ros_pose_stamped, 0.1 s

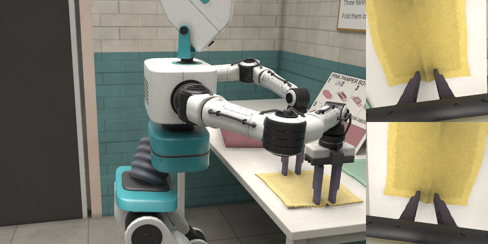R 422 -326 16, 1 0 -100, 100 3 1, 38. L 417 -115 16, 0 0 -100, -100 -2 0, 38. Base. Camera -167 -1275 536, 17 95 -27, 99 -17 1
right_pose: {position: {x: 0.4225, y: -0.3259, z: 0.0159}, orientation: {x: 0.698, y: 0.716, z: 0.003, w: 0.001}}
right_gripper: {position: 0.0383}
left_pose: {position: {x: 0.4173, y: -0.1148, z: 0.0159}, orientation: {x: -0.715, y: 0.699, z: 0.000, w: 0.000}}
left_gripper: {position: 0.0378}
base: {forward: 0.0000, left: 0.0000, turn_left: 0.000}

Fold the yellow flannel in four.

right_pose: {position: {x: 0.4219, y: -0.3266, z: 0.0129}, orientation: {x: 0.698, y: 0.716, z: 0.002, w: 0.000}}
right_gripper: {position: 0.0292}
left_pose: {position: {x: 0.4170, y: -0.1145, z: 0.0133}, orientation: {x: -0.715, y: 0.699, z: 0.001, w: 0.000}}
left_gripper: {position: 0.0299}
base: {forward: -0.0001, left: 0.0000, turn_left: 0.000}
